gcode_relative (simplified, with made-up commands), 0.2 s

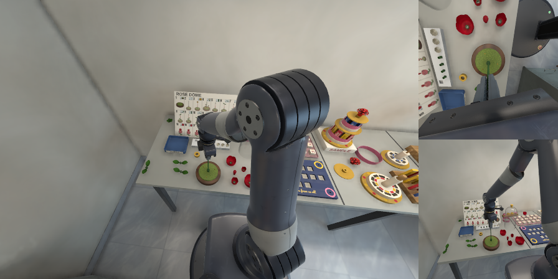R 401 205 184, 0 0 -100, -95 -31 0, 5. Base. Head 6 50. Camera 17 162 779, 64 6 -77, 10 -100 0

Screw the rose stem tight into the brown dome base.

G91 G1 X0.0 Y0.1 Z0.0 A-0.4 B-0.1 C-22.6 S0.4
